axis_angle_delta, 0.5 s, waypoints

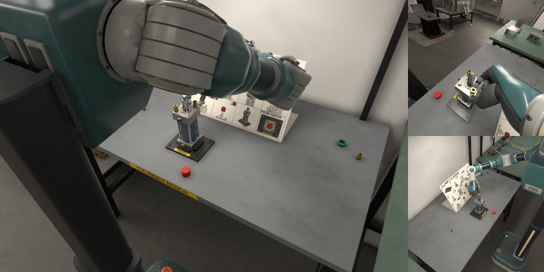R 434 88 195, -42 -10 -90, -23 97 0, 9, tips 15 29 124, 15 64 125, 7 43 74, -9 40 65, -21 39 59. Base. Camera -219 -387 771, 61 42 -67, 52 -85 -6

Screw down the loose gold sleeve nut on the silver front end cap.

position: 0.0 0.0 -0.1; rotation: -0.40 0.60 -0.70 0.8; gripper: 0.2; thumb: 0.0 0.5 0.0; index: 0.0 -0.4 0.0; middle: 0.0 0.0 0.0; ring: 0.0 0.0 -0.1; little: 0.0 0.0 0.0
base: 0.0 0.0 0.0
